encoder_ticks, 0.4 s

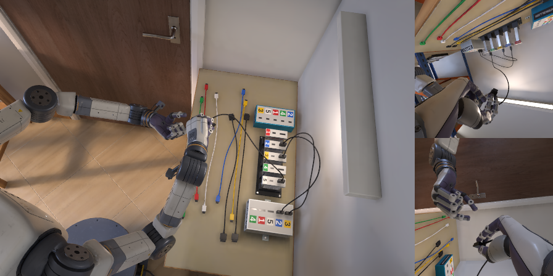R joints 28 16 11 118 38 -80 -61, 615 -292 1076, 72 -22 -65, 51 81 29, 3, tips 11 37 124, 25 52 126, 7 57 125, -10 43 56, -22 42 51. L joints 73 0 -112 51 50 57 -118, 611 -208 1042, 28 -57 77, 32 81 49, 11, tips 15 -29 124, 15 -65 125, 6 -44 74, -10 -40 66, -21 -39 59. Torso joints 703. Base. Camera 207 -480 2000, 37 17 -91, 50 -86 4
2365,2225,2177,3386,2476,1138,1355,3,11,37,124,25,52,126,7,57,125,-10,43,56,-22,42,51,2877,2051,779,2628,2621,2694,705,11,15,-29,124,15,-65,125,6,-44,74,-10,-40,66,-21,-39,59,703,0,0,2048

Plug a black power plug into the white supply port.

2302,2193,2150,3379,2147,1264,1369,0,18,64,112,20,37,120,5,44,119,-10,44,55,-22,42,51,2861,2070,775,2643,2614,2705,689,11,15,-29,124,15,-65,125,6,-44,75,-10,-40,65,-22,-39,58,703,0,0,2048
